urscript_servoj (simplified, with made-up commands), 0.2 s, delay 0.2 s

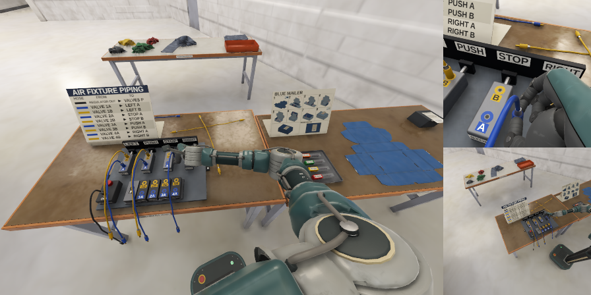R joints 48 31 -74 94 16 -51 103, 605 16 955, 17 52 -84, 95 -31 0, 0, tips 19 37 103, 18 59 109, 7 43 65, -10 41 59, -20 37 55. Torso joints 846. Base. Head -23 50. Camera 125 -33 1562, 58 -25 -77, -39 -92 0
servoj([0.8376, 0.5494, -1.2836, 1.6377, 0.2824, -0.8988, 1.8012])
rq_move(255)
set_thumb([0.019, 0.037, 0.103])
set_index([0.018, 0.059, 0.109])
set_middle([0.007, 0.043, 0.065])
set_ring([-0.010, 0.041, 0.059])
set_little([-0.020, 0.037, 0.055])
set_torso([0.846])
set_base([0.000, 0.000, 0.0000])
set_head([-0.3982, 0.8805])

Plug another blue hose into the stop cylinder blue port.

servoj([0.8263, 0.5245, -1.2803, 1.6171, 0.2337, -0.8911, 1.8151])
set_thumb([0.021, 0.057, 0.090])
set_index([0.023, 0.037, 0.092])
set_middle([0.007, 0.043, 0.066])
set_ring([-0.010, 0.040, 0.058])
set_little([-0.019, 0.037, 0.056])
set_head([-0.3969, 0.8781])
